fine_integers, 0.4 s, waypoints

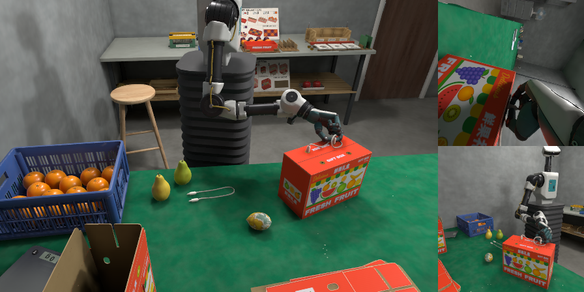R 460 -435 206, 34 -82 -46, 93 35 6, 0, tips 15 38 105, 19 58 108, 6 45 63, -10 43 56, -21 42 51. Base. Camera 188 -1394 781, -13 83 -55, 99 15 0
45973,-43522,20603,12381,17221,-6815,0,1510,3764,10498,1866,5843,10783,647,4507,6252,-975,4304,5587,-2149,4153,5090,0,0,0

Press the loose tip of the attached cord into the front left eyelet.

46026,-43534,21055,12427,17259,-6916,0,2110,5464,9598,2164,4205,9664,649,4433,6315,-993,4315,5662,-2193,4164,5078,3,-2,0
